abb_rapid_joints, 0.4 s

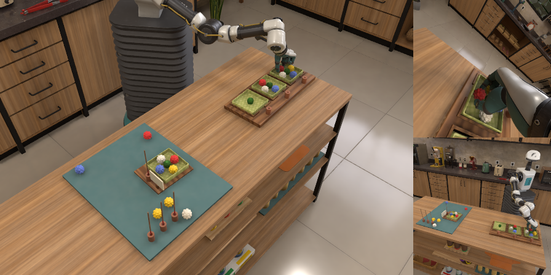R joints 63 19 53 45 -94 -61, 652 -322 42, 0 0 -100, 56 83 0, 16, tips 15 25 124, 15 68 126, 7 44 64, -10 42 58, -22 42 52. Torso joints 256. Base. Camera 493 -1863 1095, -9 70 -71, 99 12 0
MoveAbsJ [63.0,19.5,52.6,45.2,-93.9,-60.8], vmax, fine, tool0;
g_MoveTo 15.9;
Set_thumb [15.3,25.1,124.3];
Set_index [15.2,67.5,125.7];
Set_middle [6.8,44.5,64.0];
Set_ring [-10.2,42.5,57.6];
Set_little [-21.8,41.5,52.0];
Set_torso [255.8];
Set_base [0.0,0.0,0.0];

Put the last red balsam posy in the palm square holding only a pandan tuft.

MoveAbsJ [63.6,19.8,54.1,45.4,-95.5,-59.6], vmax, fine, tool0;
g_MoveTo 28.7;
Set_thumb [15.3,16.5,124.3];
Set_index [15.1,76.8,125.6];
Set_middle [6.3,44.3,70.6];
Set_ring [-10.2,41.0,61.1];
Set_little [-21.4,39.5,54.5];
Set_base [0.0,0.1,0.0];
